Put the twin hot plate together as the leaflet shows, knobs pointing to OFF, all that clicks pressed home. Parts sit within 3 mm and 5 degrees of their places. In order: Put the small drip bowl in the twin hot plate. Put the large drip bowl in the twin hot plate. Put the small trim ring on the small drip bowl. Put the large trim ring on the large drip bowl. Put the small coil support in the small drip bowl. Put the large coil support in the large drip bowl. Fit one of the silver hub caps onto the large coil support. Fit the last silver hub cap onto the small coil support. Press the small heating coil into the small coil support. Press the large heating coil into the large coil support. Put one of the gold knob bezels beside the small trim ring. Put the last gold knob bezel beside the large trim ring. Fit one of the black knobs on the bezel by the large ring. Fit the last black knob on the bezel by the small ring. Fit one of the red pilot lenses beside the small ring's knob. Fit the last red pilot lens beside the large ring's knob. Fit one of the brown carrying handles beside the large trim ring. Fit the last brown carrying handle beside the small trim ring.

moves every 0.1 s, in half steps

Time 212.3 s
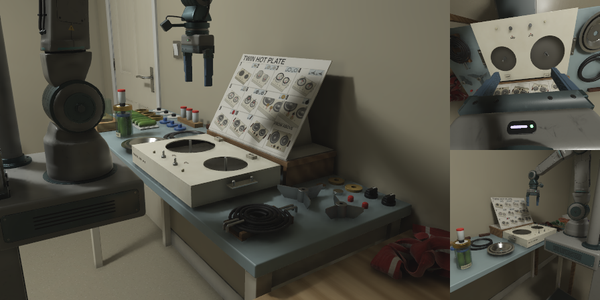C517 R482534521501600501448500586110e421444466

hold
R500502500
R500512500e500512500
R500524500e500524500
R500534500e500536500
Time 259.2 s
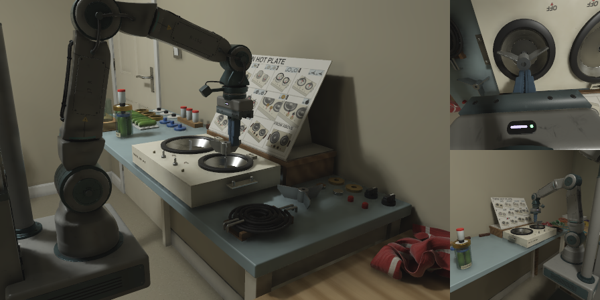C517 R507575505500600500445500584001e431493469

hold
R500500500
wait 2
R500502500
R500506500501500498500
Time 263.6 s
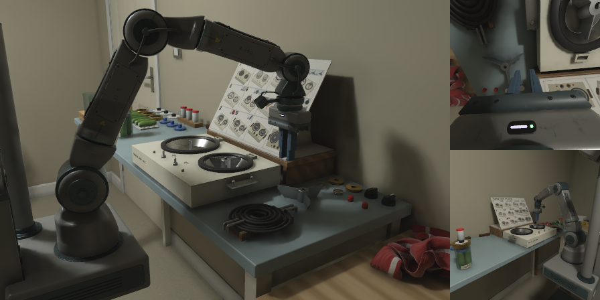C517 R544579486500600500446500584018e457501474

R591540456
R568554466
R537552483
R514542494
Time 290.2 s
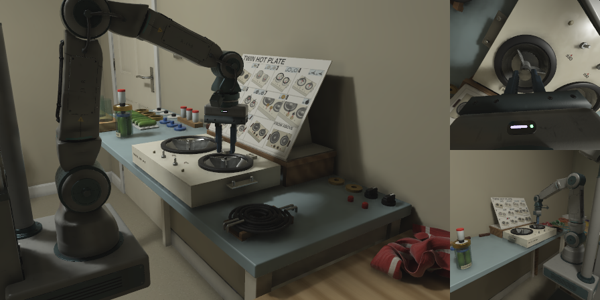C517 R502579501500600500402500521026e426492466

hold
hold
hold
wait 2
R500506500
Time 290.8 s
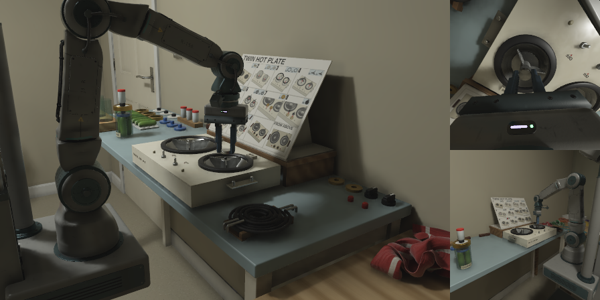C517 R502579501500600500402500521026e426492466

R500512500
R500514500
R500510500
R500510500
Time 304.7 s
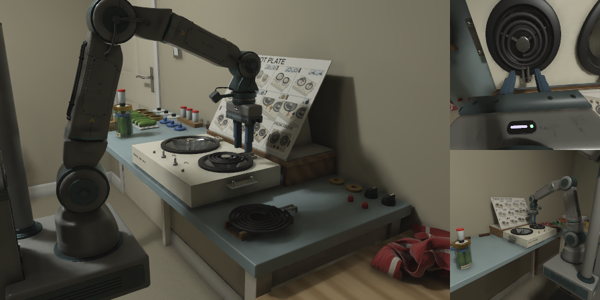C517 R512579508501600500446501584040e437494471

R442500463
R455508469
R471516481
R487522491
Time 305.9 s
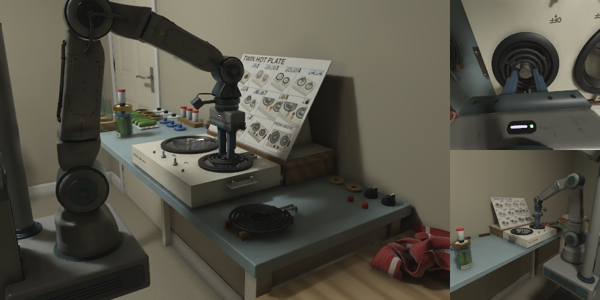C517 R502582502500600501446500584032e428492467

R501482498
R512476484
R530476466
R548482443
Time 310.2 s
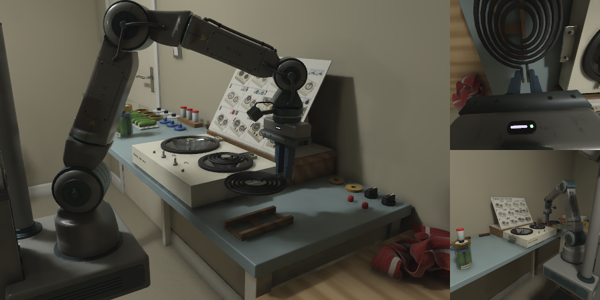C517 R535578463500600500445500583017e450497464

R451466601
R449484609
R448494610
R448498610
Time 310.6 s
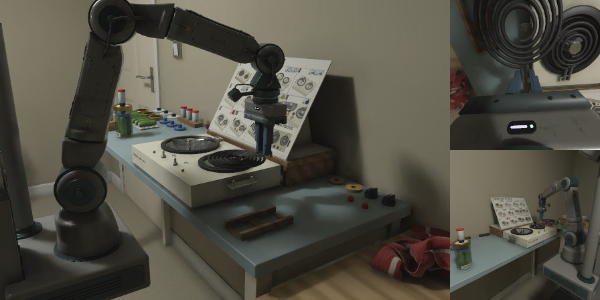C517 R524573485500600500445500583017e440494468

R448500610
R446500609499502502500
R447498608
R449498609500500500500
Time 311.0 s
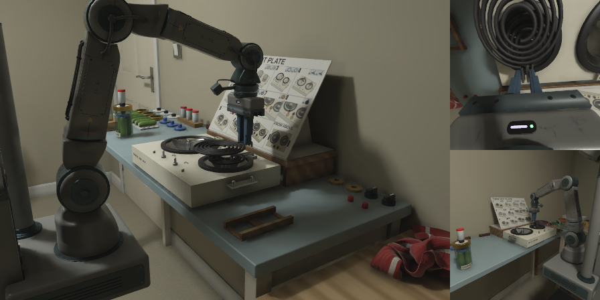C517 R513574509500600500446500584017e437494471

R448500610
R448500610
R448500610
R449500609
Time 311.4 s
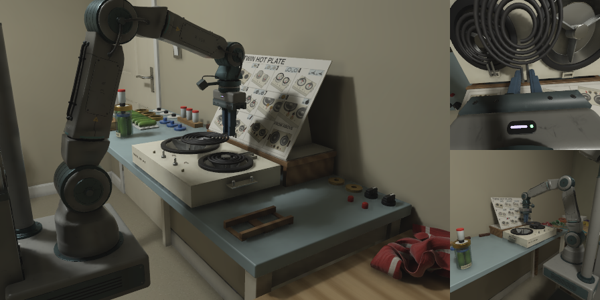C517 R502574533501600500445500584017e438495477

R450504607
R453508595
R462514577
R474518552
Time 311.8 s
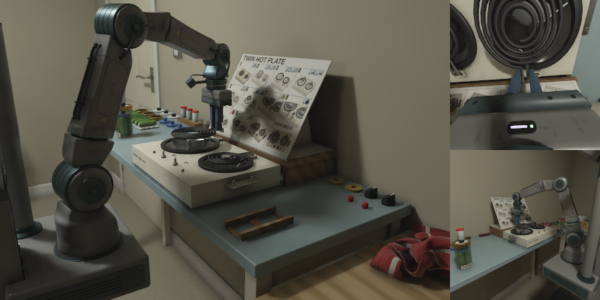C517 R493576553500600500445500584017e441497485

R488520530e517510515
R494514513
hold
hold
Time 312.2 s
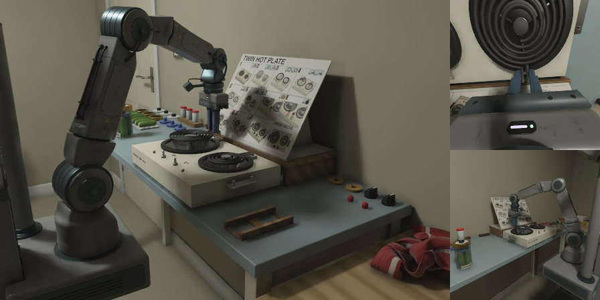C517 R491579558500600501445500584017e443499487

hold
hold
hold
R501498498497502501500
hold
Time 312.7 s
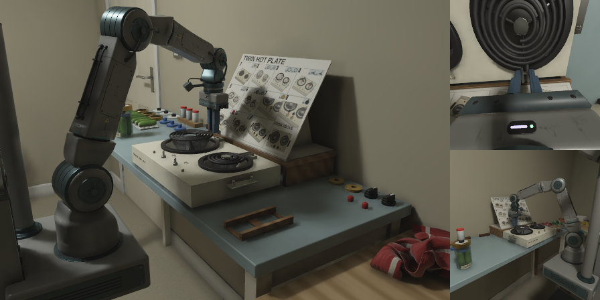C517 R491579557500600500446500584017e443499487

R500500500499500502500
hold
hold
R498506499
R498512499499500502500
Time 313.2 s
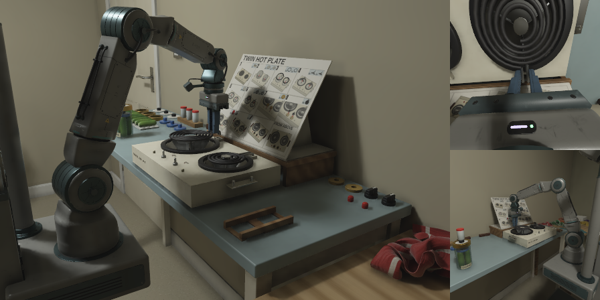C517 R491579557500600500446500584017e443499487

R498512499
R500510500
R500512500
R501514498
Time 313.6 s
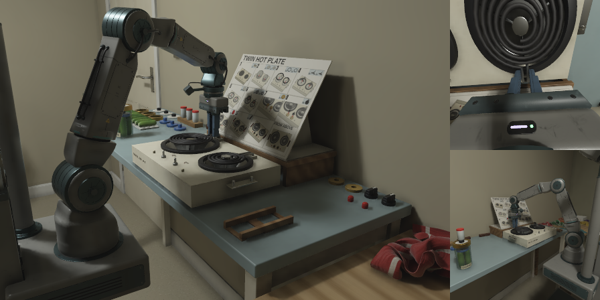C517 R491582558500600500446500584017e444499488

hold
R500502500
hold
hold
R500502500500500500523
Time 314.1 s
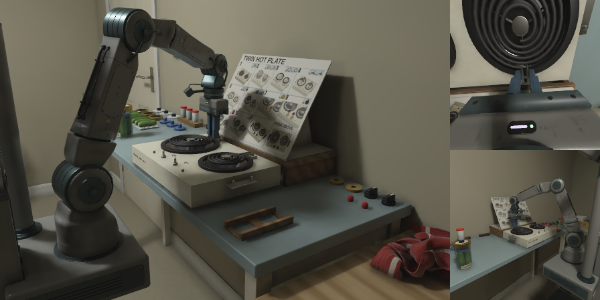C517 R491583557499600500446500584017e444499488

hold
hold
hold
R500492500
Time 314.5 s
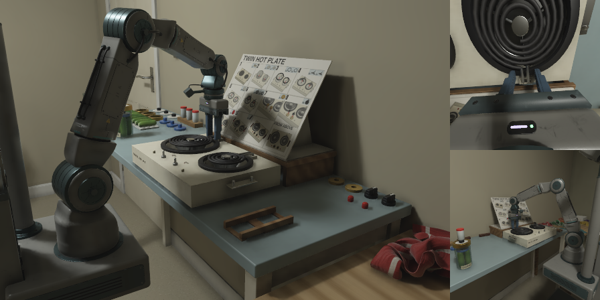C517 R491583557499600500446500584040e444499488

R500476500
R495472496
R486484488
R471496481
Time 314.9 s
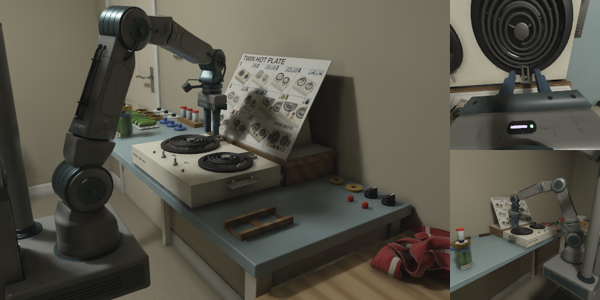C517 R489579556499600500446500584040e442498487

R456498472
R446496465
R440496459
R446502465
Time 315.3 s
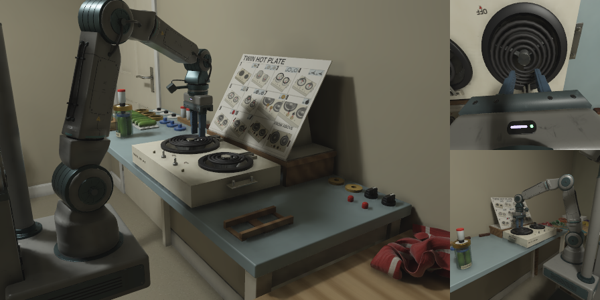C517 R477579548500600500446500584040e433495479

R461512474
R480522486
R492524494
R498522499
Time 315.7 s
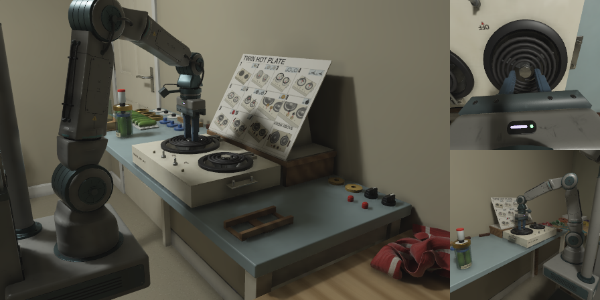C517 R474582546500600501446500584040e429493476

R498526499
R498528499
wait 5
R498532499
R498536499
hold
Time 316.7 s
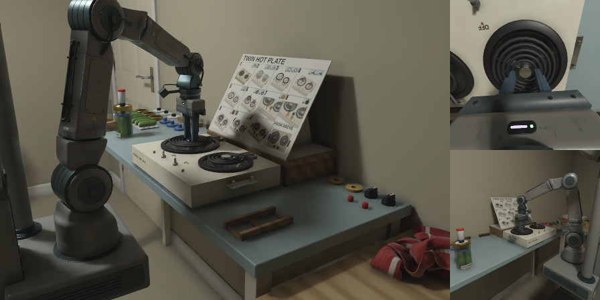C517 R474582546500600501446500584040e429493476

hold
R498518499498500504520
R498502499
R502494496497502501500
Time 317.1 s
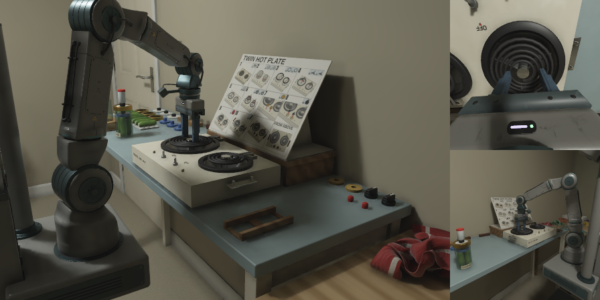C517 R473582546499600500445500584060e429494476

R504482491
R501464489499506502500
R503450475498512504500
R510450443498522504500
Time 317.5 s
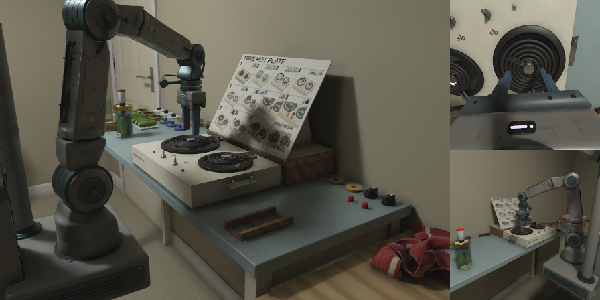C517 R474574542498600499451500587060e427493474

R514460413497532505500
R517474393496540509500
R521486385495546511500
R528496389497550512500
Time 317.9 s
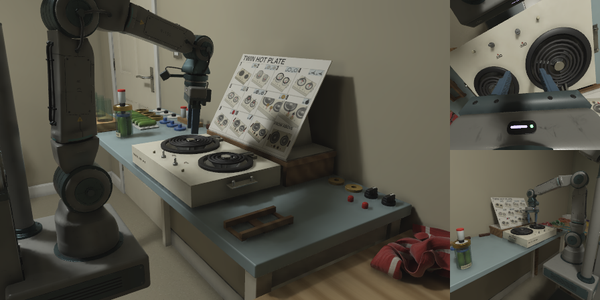C517 R478569519491600499480499598060e419491465

R537500393497552510500
R557500407499554511500
R572500422500556513500
R589500441500558513500
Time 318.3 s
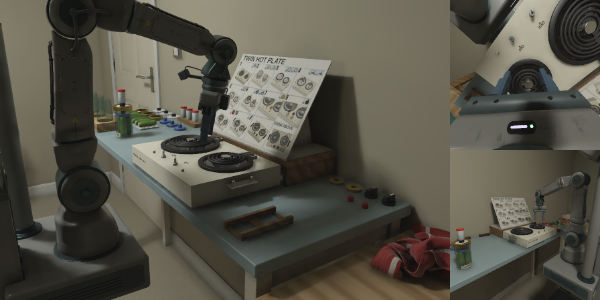C517 R490569500482598505521499598060e420491463

R597500456501560512500
R604502473504560511500
R608502484505562512500
R612502490508562511500
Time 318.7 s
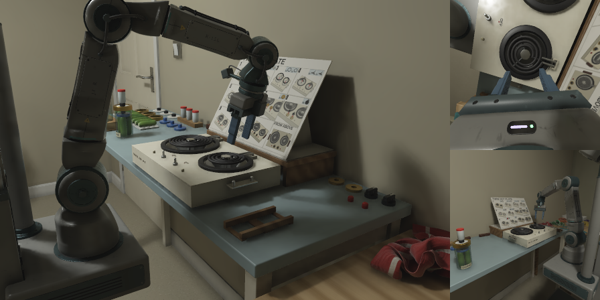C517 R513568495478596517562500579060e438494468

R612500495509560509500
R613500497510560507500
R615500497510560507500
R617500497511558505500
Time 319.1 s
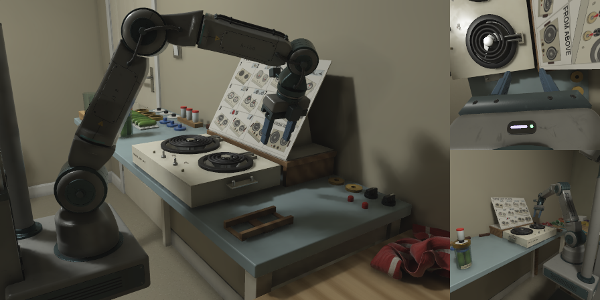C517 R537568493483593533590501544060e458501470

R617502497512556503500
R618506500513554502500
R621512504511552501500
R618524514509548500500
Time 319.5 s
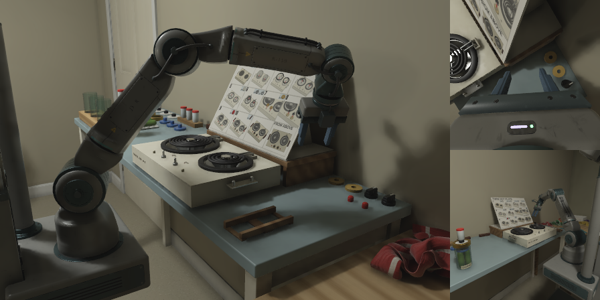C517 R562570493496590544600501507060e475512470

R611540528510544498500
R587562545511540496500
R562578559508534497500
R536580562504520497500
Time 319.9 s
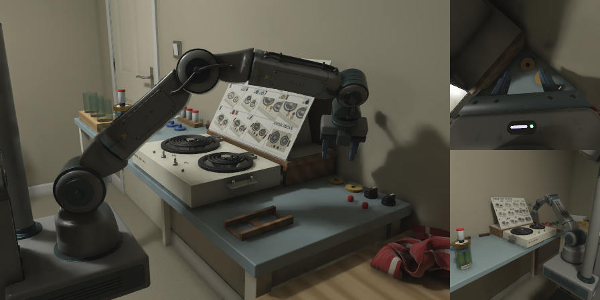C517 R579584502509587549598501480060e486523473

R521576557
R511560541
R505542527
R501520512
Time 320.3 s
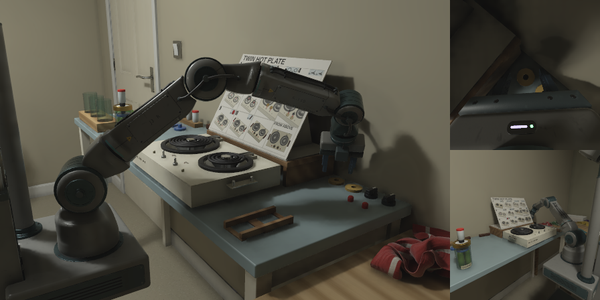C517 R582595510510587549598500479060e489528478

hold
hold
hold
hold
R499512497
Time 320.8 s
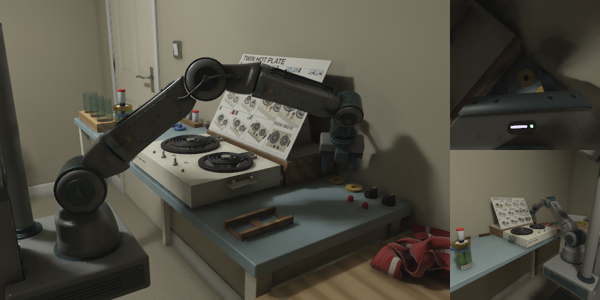C517 R582595510511587549598500479060e489528478

R497522496
R499524497
R498520499
R500514500
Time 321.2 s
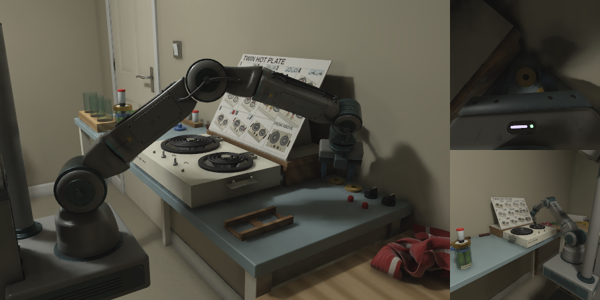C517 R582600509511587549598500479060e490528478

R500510500
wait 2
R500500500
hold
R500500500500500500460
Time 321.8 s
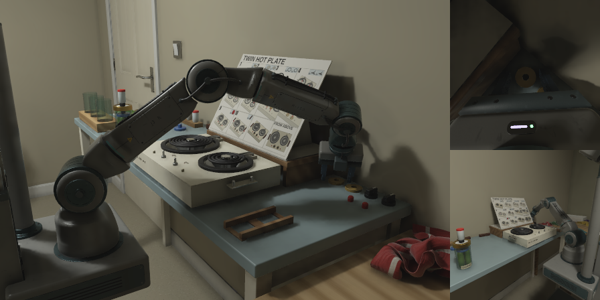C517 R582601509511587549598500479060e490529478

R500500500500500500460
R500500500500500500460
R500500500500500500490
R500500500500500500490
R500500500500500500490
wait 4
R500486500
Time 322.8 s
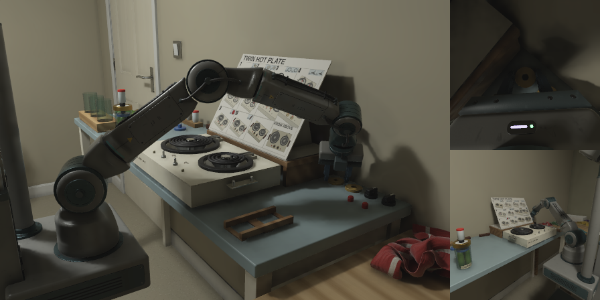C517 R582601509511587549598500479045e490529478

R499470497
R494454481
R486442460
R474430436500494500500
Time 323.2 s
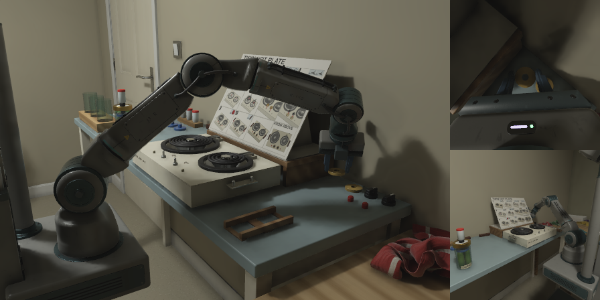C517 R580590504511587549598499479045e488525476

R457424428500486500500
R428434438502478501500
R397452456501474503500
R377470473499470502500
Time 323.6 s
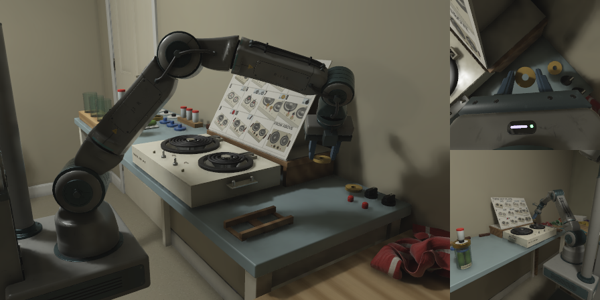C517 R562578492503586550600500495045e477513469

R370482488499464502500
R368492496499462502500
R367498499499460502500
R365500503500460500500
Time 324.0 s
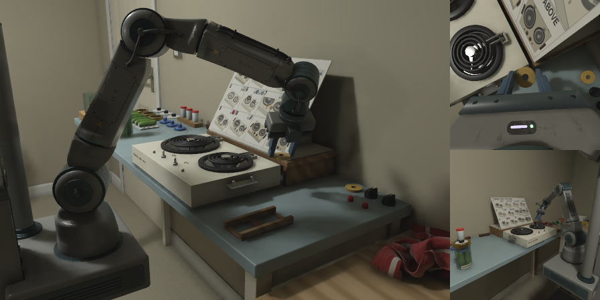C517 R534577491489587549598499522045e459502467

R367500504500458500500
R369500504499458502500
R369500504499460502500
R369500509499462502500
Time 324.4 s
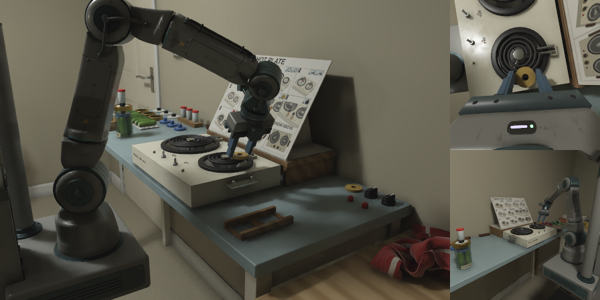C517 R507577492476587544587499549045e441495465

R367500513499462502500
R370500516499464502500
R372500520501468503500
R383502520501474503500
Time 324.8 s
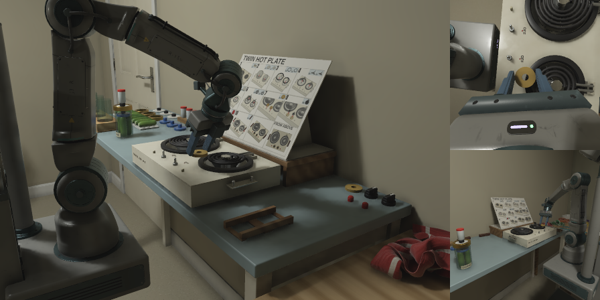C517 R479577496466587537573500568045e422491462

R400504518500480500500
R427508513500488500500
R453512510499494502500
R479510506
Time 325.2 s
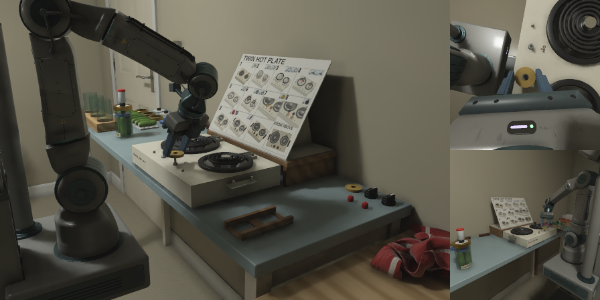C517 R466579499463587533567500574045e411492459

hold
hold
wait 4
R500508500
R500518500
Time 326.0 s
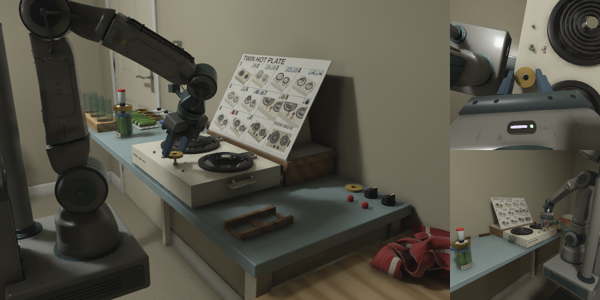C517 R465579499463587533567500574045e411492459

R502520501
R502518501
R500516500
R500514500
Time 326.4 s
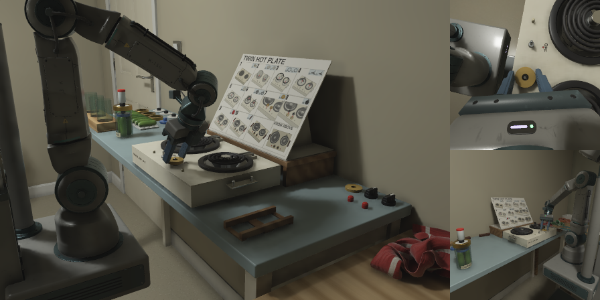C517 R466584499463587533567500574045e413491460

R500510500
R500506500
R500504500
hold
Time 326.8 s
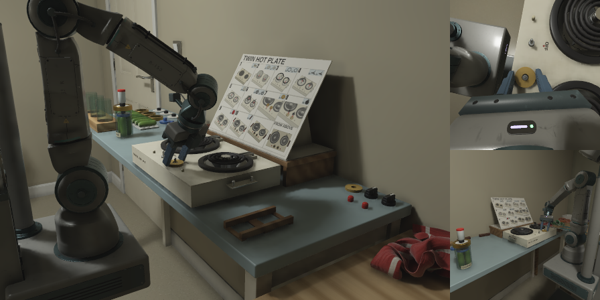C517 R466585499463587534567500574045e414491460

hold
R500500500500500500510
hold
hold
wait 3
